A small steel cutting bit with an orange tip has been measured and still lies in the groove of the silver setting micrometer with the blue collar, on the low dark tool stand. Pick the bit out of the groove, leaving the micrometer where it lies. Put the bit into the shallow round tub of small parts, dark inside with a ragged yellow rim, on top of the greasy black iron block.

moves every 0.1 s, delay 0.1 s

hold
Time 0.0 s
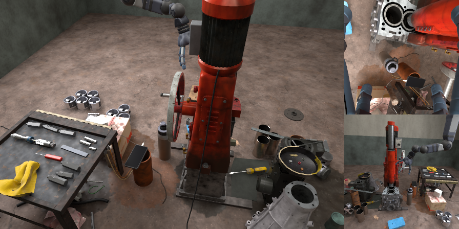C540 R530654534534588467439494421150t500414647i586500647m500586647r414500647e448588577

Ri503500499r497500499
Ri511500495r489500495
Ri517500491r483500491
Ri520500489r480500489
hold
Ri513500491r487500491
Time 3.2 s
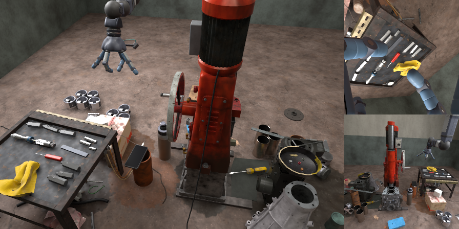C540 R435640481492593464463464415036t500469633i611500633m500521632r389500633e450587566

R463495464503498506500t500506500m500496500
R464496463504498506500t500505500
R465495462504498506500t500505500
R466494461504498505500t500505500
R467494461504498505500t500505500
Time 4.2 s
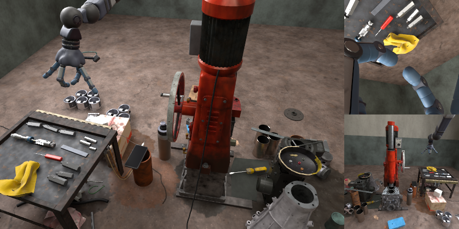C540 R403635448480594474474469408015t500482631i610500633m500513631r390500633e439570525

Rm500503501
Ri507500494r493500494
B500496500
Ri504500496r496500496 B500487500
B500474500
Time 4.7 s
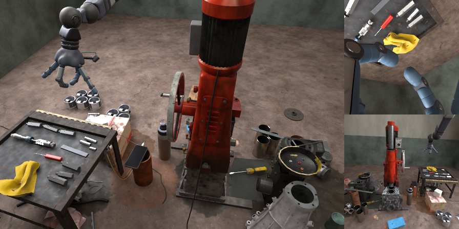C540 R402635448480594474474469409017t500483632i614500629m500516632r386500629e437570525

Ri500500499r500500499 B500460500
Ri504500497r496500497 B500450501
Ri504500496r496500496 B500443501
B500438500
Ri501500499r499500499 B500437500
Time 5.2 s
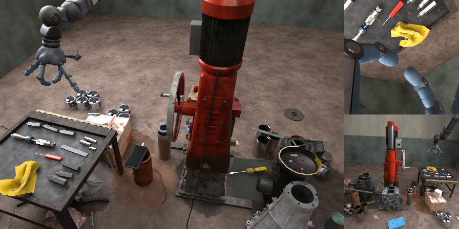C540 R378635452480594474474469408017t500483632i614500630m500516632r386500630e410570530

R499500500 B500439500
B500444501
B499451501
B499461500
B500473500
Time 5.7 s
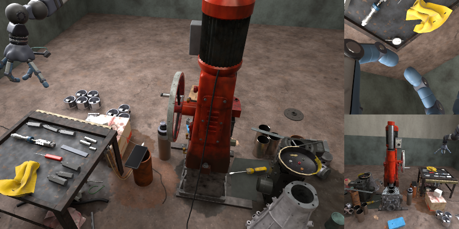C540 R348635458480594474474469408017t500483632i615500629m500516632r385500629e382570536

hold
hold
hold
hold
hold
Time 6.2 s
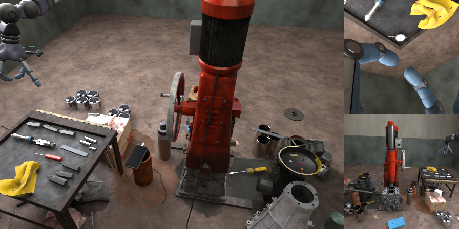C540 R344635459480594474474469408017t500483632i615500629m500516632r385500629e379570536

hold
hold
hold
R500501500
R500504500e500504500
R500509500e500509500
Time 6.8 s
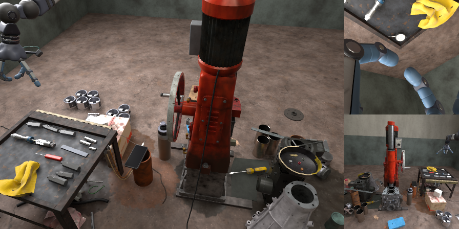C540 R344635458480594474474469408017t500483632i615500629m500516632r385500629e379570536

R500513500e500514500
R500516500e500517500
R500520500e500520500
R500524500e500521500
R500526500e499521501
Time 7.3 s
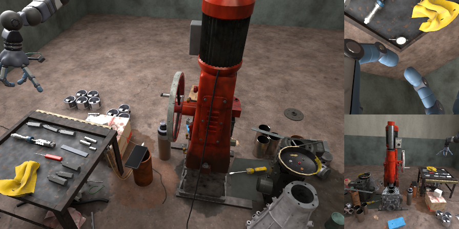C540 R344644459480594474474469408017t500483632i615500629m500516632r385500629e379580536

R500523500e499521501
R500521500e500521500
R500521500e500521500
R500521500e500521500
R500521500e500521500
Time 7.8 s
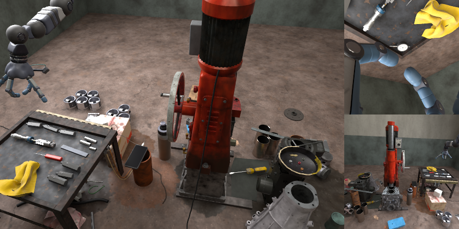C540 R344657459480594474474469408017t500483632i615500629m500516632r385500629e379591536

R500520500e500521500
R500521500e500521500
R500520500e500521500
R500521500e500521500
R500520500e500521500
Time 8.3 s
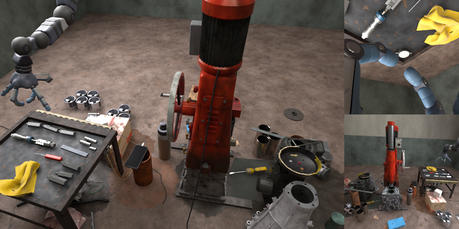C540 R344668459480594474474469408017t500483632i615500629m500516632r385500629e379603536

R500521500e500521500
R500521500e500521500
R500521500e500521500
R500520500e500521500
R500520500e500521500
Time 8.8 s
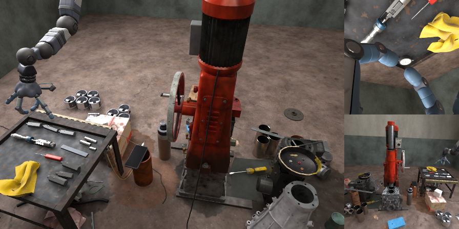C540 R344680459480594474474469408017t500483632i615500629m500516632r385500629e379614536

R500521500e500521500
R500521500e500521500
R500521500e500521500
R500521500e500521500
R500521500e500521500
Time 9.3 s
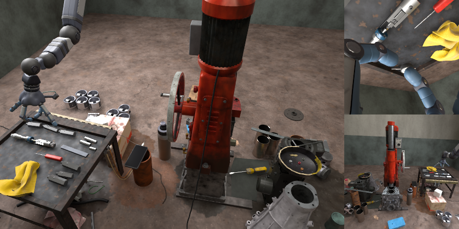C540 R344691459480594474474469408017t500483632i615500629m500516632r385500629e379625536

R500520500e500521500
R500520500e500521500
R500521500e500521500
R500520500e500521500
R500517500e501521499
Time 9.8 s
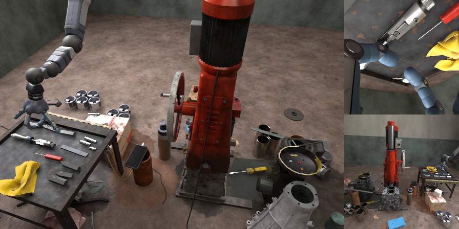C540 R344702459480594474474469408017t500483632i615500629m500516632r385500629e379637536

R500513500e501518499
R500508499e500511499
R500504500e500504500
hold
hold
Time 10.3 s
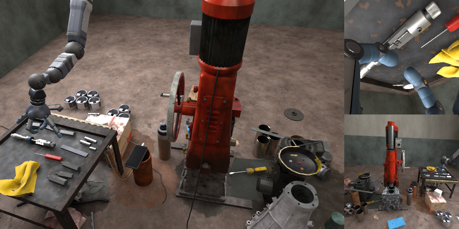C540 R344707459480594474474469408017t500483632i615500629m500516632r385500629e379642536

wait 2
Rr502500501
Rr512500509
Rr515500511
Rr516500510
Rr516500509
Rr517500508
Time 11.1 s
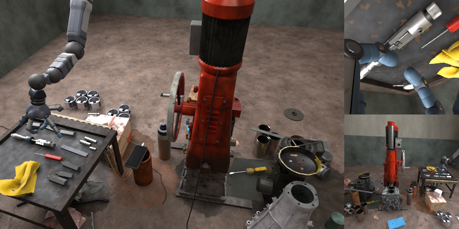C540 R344707459480594474474469408017t500483632i615500629m500516632r401500640e379642536

Rr517500507
Rr517500506
Rr518500505
Rr518500504
Rr518500503
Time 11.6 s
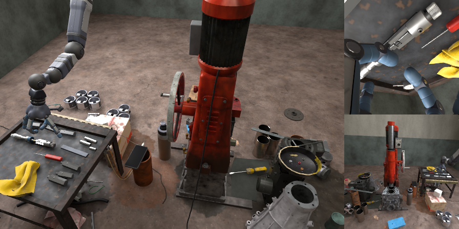C540 R344707459480594474474469408017t500483632i615500629m500516632r425500649e379642536

Rr518500502
R500501499r518500501
R499504498r518500500
R498508497r514500499
R497511495r511500498
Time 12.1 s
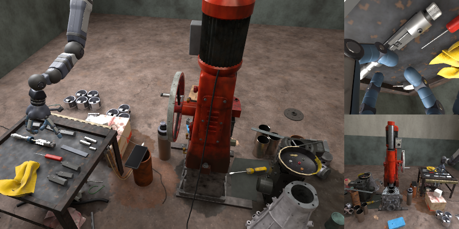C540 R343708458480594474474469408017t500483632i615500629m500516632r451500652e379641535

R497512495r508500498
R498510495r507500498
R499508497r506500497
R499504498r505500497
Rr504500498
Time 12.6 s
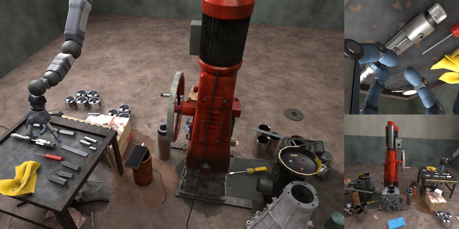C540 R342714456480595474474469408017t500483632i615500629m500516632r464500648e377639533

Rr502500499
hold
R500501501
R499506500
R499510500
R500511500
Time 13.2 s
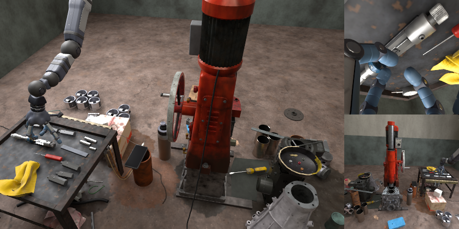C540 R342716456480594474474469408017t500483632i615500629m500516632r466500647e376638532

R501511500
R501508500
R500505500
R501503500
R502501499
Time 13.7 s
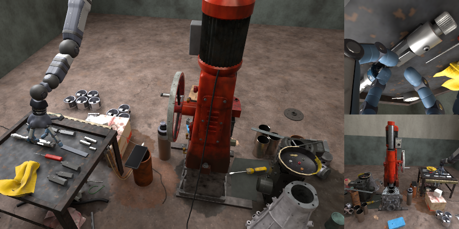C540 R342720456480594474474469408017t500483632i615500629m500516632r466500647e376637531

R503500499r501500499
hold
R499500501r502500499
R497499501r503500499
Rr502500500
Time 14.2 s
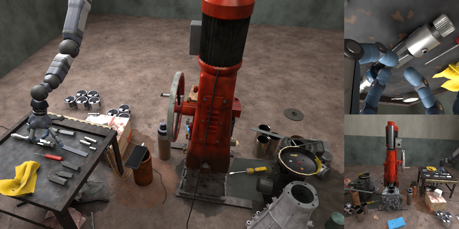C540 R342720456480594474474469408017t500483632i615500629m500516632r467500646e376637531

R499501500r500500501
R501502500r499500502
R501503500r498500502
R501503500r497500502
R501503499r498500501
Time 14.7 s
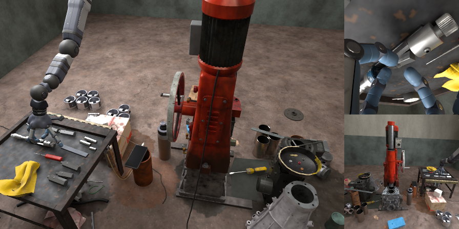C540 R342720456480594474474469408017t500483632i615500629m500516632r467500647e376637531

R502503499r498500500
R503502499
R502502499
R502501499
hold
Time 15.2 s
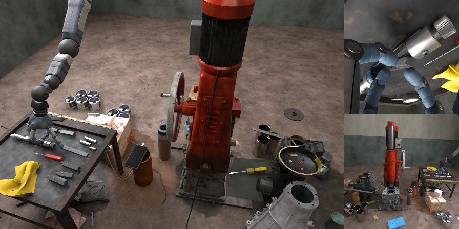C540 R343721455480594474474469408017t500483632i615500629m500516632r464500647e376636529

hold
hold
Rr500499500
Rr499500500
hold
hold
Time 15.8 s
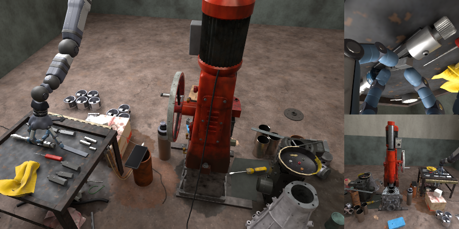C540 R343721455480594474474469408017t500483632i615500629m500516632r464501647e376636529

hold
Rr499500500
hold
hold
hold
